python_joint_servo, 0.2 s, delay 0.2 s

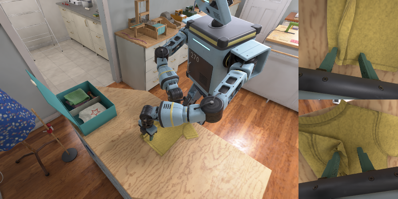R joints 87 -17 -107 68 86 -66 64, 345 191 24, -6 12 -99, -39 91 14, 42. L joints 84 30 -92 65 81 -75 59, 561 243 20, 0 1 -100, -38 93 1, 50. Torso joints 503. Base. Camera 737 704 818, -27 -66 -70, -93 37 0
right.servo_j([1.524, -0.297, -1.865, 1.182, 1.499, -1.160, 1.110])
right.gripper.move(0.042)
left.servo_j([1.468, 0.523, -1.604, 1.132, 1.406, -1.303, 1.023])
left.gripper.move(0.050)
torso.move(0.503)
base.move(0.000, 0.000, 0.000)

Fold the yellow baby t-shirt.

right.servo_j([1.529, -0.294, -1.861, 1.190, 1.500, -1.166, 1.113])
left.servo_j([1.473, 0.527, -1.601, 1.140, 1.406, -1.311, 1.027])
